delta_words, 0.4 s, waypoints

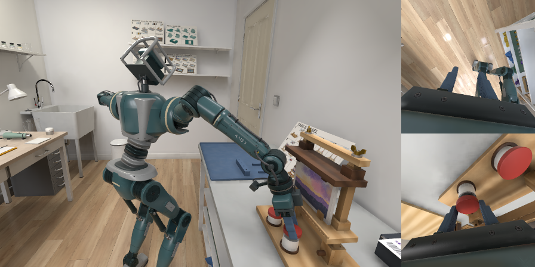R 284 418 486, 34 93 -16, 44 0 90, 50. L -384 348 1492, 0 100 -1, 81 0 -58, 46. Base. Camera 514, 1 28 96, 100 -3 0

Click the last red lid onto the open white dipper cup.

R left 1 down 2 tipright 1 close 10 L right 0 B500500500
